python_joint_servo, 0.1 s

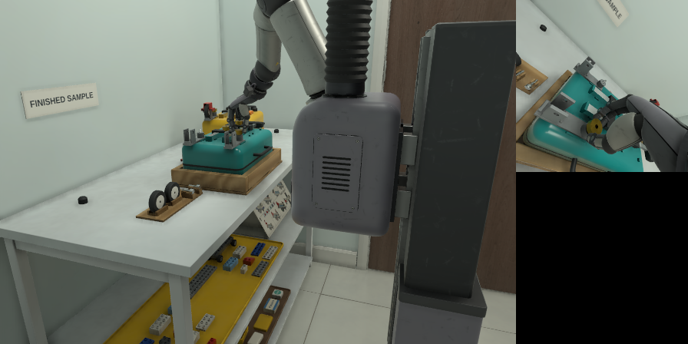R joints 154 -5 -54 118 77 -40 -86, 405 -405 927, 0 0 -100, 95 -30 0, 20, tips 11 22 104, 21 55 106, 5 54 105, -8 36 47. Torso joints 637. Base. Camera -30 613 1153, 33 -89 -31, -94 -34 -1
arm.servo_j([2.695, -0.088, -0.949, 2.061, 1.350, -0.693, -1.500])
arm.gripper.move(0.020)
arm.move_thumb(0.011, 0.022, 0.104)
arm.move_index(0.021, 0.055, 0.106)
arm.move_middle(0.005, 0.054, 0.105)
arm.move_ring(-0.008, 0.036, 0.047)
torso.move(0.637)
base.move(0.000, 0.000, 0.000)

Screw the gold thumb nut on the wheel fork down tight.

arm.servo_j([2.667, -0.157, -0.950, 2.095, 1.387, -0.621, -1.353])
arm.gripper.move(0.024)
arm.move_thumb(0.011, 0.020, 0.104)
arm.move_index(0.021, 0.058, 0.106)
arm.move_middle(0.005, 0.058, 0.105)
arm.move_ring(-0.008, 0.035, 0.047)
